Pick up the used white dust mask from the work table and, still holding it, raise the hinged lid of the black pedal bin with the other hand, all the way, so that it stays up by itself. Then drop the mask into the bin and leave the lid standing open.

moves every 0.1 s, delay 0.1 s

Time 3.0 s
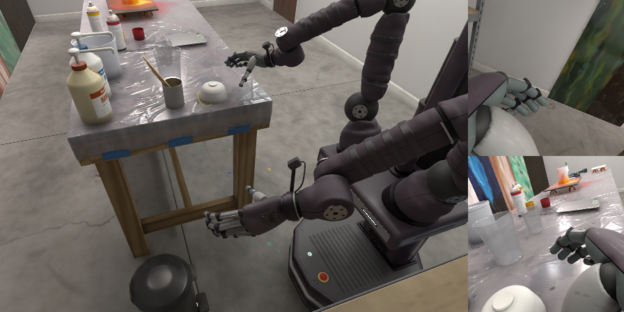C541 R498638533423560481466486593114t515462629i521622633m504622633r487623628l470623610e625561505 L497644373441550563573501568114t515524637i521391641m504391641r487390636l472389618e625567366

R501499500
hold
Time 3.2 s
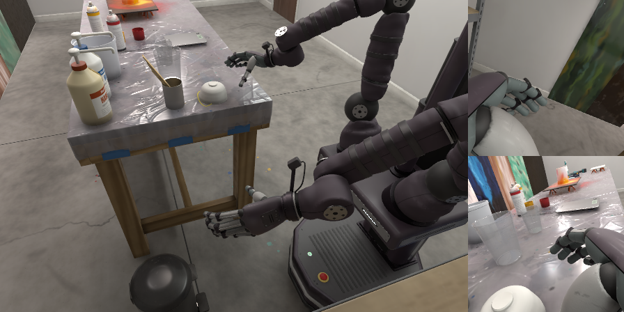C541 R498638533423561481466487593114t515462629i521622633m504622633r487623628l470623610e625561505 L497644373441550563573501568114t515524637i521391641m504391641r487390636l472389618e625567366

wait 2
R502498500 L502498500
hold
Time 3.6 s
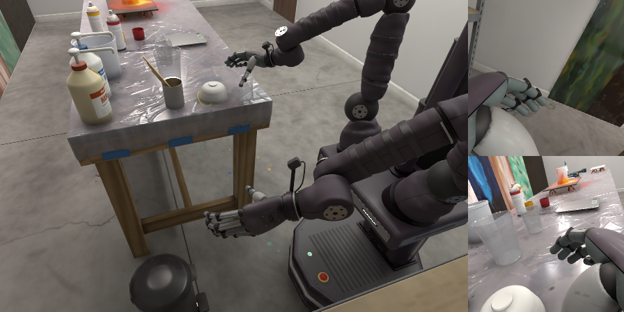C541 R498638533423561481466486593114t515462629i521622633m504622633r487623628l470623610e625561504 L497644373441550563573501568114t515524637i521391641m504391641r487390636l472389618e625567366

hold
L502499500
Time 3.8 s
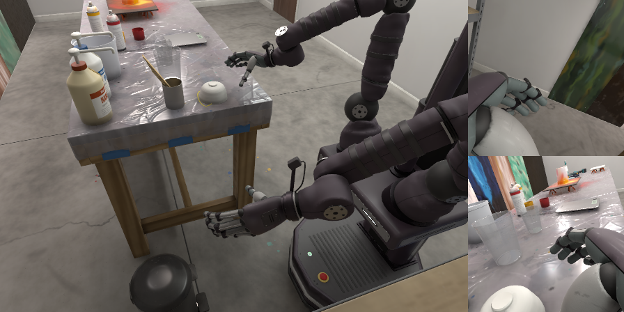C541 R498638533423561481466486593114t515462629i521622633m504622633r487623628l470623610e625561504 L498644373441550563573501568114t515524637i521391641m504391641r487390636l472389618e625567366

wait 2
R500499499
R496503498
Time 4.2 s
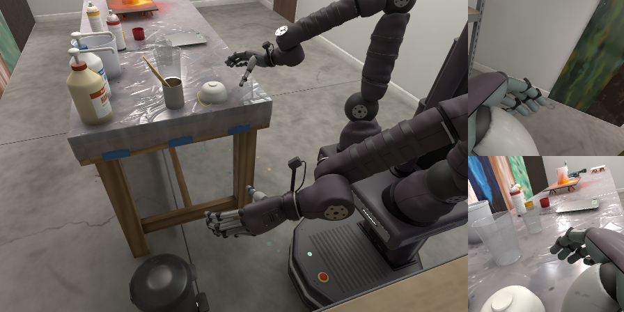C541 R498638533423561481466486593114t515462629i521622633m504622633r487623628l470623610e625561504 L498644373441550563573501568114t515524637i521391641m504391640r487390636l472389618e626567366

R490508496
R482515494
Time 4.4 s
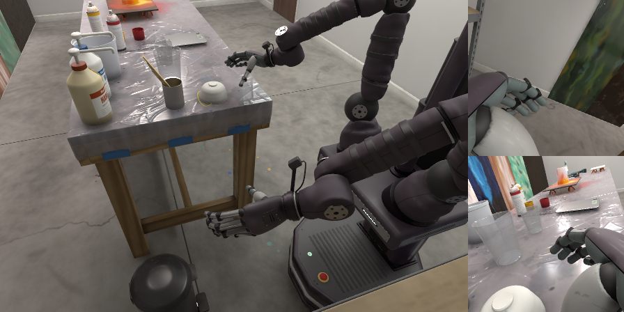C541 R498638532423561481466486593114t515462629i521622633m504622633r487623628l470623610e623561505 L498644373441550563573501568114t515524637i521391641m504391640r487390636l472389618e626567366

R476520492
R471524491
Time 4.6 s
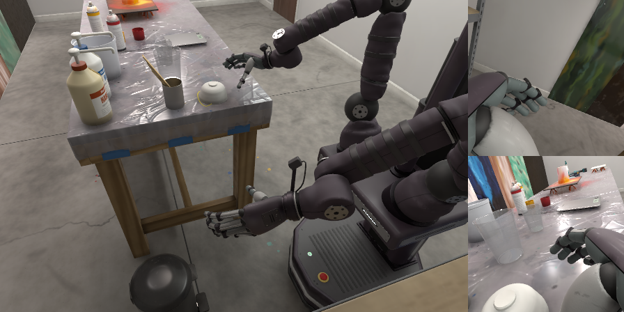C541 R494641532423561481466486593114t515462629i521622633m504622633r487623628l470623610e618562508 L498644373441550563573501568114t515524637i521391641m504391641r487390636l472389618e626567366

R470525490
R471524490
